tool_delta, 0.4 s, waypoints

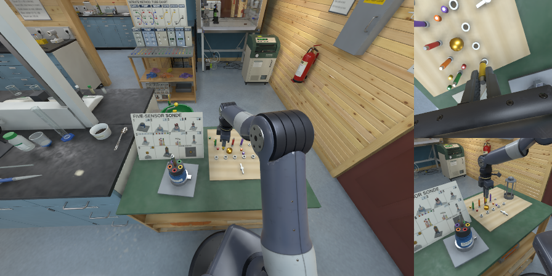R 95 594 486, 1 100 0, -15 0 -99, 13. Base. Head 33 49. Camera 774, 0 75 66, 100 0 0

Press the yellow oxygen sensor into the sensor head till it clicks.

R391588456499500511487 B500500500 E499500
